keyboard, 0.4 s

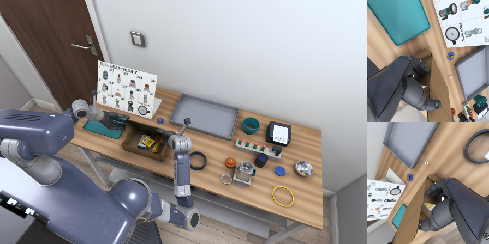R -92 929 641, -77 28 58, 50 82 26, 70, tips 15 6 125, 21 89 125, 4 93 125, -12 92 121, -28 94 108. L -281 934 719, 96 27 4, 27 -91 -32, 74, tips 16 -2 124, 21 -91 125, 4 -92 125, -13 -92 122, -27 -90 109. Base. Camera 1123, 1 80 60, 100 -1 0

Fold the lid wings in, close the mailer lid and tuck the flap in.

R> a9 f22 s24 i13 l4 thumb -1 -2 -1 index 0 2 0 L> a8 f18 s23 i12 l4 x1 thumb -1 0 0
